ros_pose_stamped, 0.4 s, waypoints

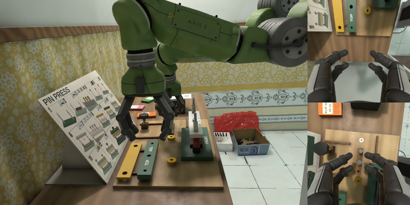R 466 -122 95, 3 -33 -94, -99 -12 0, 28, tips 18 -22 147, 18 22 146, -18 22 147, -18 -22 147. L 485 275 196, 0 0 -100, -100 0 0, 52, tips 18 34 147, 18 -34 147, -18 -34 146, -18 34 147. Base. Camera 393 753 420, 14 -94 -31, -99 -12 -9
right_pose: {position: {x: 0.4657, y: -0.1224, z: 0.0946}, orientation: {x: 0.737, y: -0.655, z: 0.125, w: 0.114}}
right_gripper: {position: 0.0278}
right_thumb: {thumb_x: 0.0184, thumb_y: -0.0220, thumb_z: 0.1465}
right_index: {index_x: 0.0184, index_y: 0.0218, index_z: 0.1464}
right_middle: {middle_x: -0.0184, middle_y: 0.0222, middle_z: 0.1466}
right_ring: {ring_x: -0.0184, ring_y: -0.0224, ring_z: 0.1467}
left_pose: {position: {x: 0.4847, y: 0.2753, z: 0.1958}, orientation: {x: -0.708, y: 0.706, z: -0.001, w: 0.001}}
left_gripper: {position: 0.0521}
left_thumb: {thumb_x: 0.0184, thumb_y: 0.0342, thumb_z: 0.1467}
left_index: {index_x: 0.0184, index_y: -0.0339, index_z: 0.1468}
left_middle: {middle_x: -0.0184, middle_y: -0.0338, middle_z: 0.1462}
left_ring: {ring_x: -0.0184, ring_y: 0.0341, ring_z: 0.1466}
base: {forward: 0.0000, left: 0.0000, turn_left: 0.000}

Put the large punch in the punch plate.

right_pose: {position: {x: 0.4644, y: -0.1304, z: 0.0855}, orientation: {x: 0.740, y: -0.649, z: 0.131, w: 0.115}}
right_thumb: {thumb_x: 0.0184, thumb_y: -0.0221, thumb_z: 0.1465}
right_index: {index_x: 0.0184, index_y: 0.0219, index_z: 0.1463}
right_middle: {middle_x: -0.0184, middle_y: 0.0222, middle_z: 0.1465}
right_ring: {ring_x: -0.0184, ring_y: -0.0224, ring_z: 0.1466}
left_pose: {position: {x: 0.4848, y: 0.2754, z: 0.1958}, orientation: {x: -0.708, y: 0.706, z: -0.001, w: 0.001}}
left_gripper: {position: 0.0530}
left_thumb: {thumb_x: 0.0184, thumb_y: 0.0350, thumb_z: 0.1467}
left_index: {index_x: 0.0184, index_y: -0.0342, index_z: 0.1468}
left_middle: {middle_x: -0.0184, middle_y: -0.0341, middle_z: 0.1463}
base: {forward: 0.0001, left: 0.0000, turn_left: 0.000}
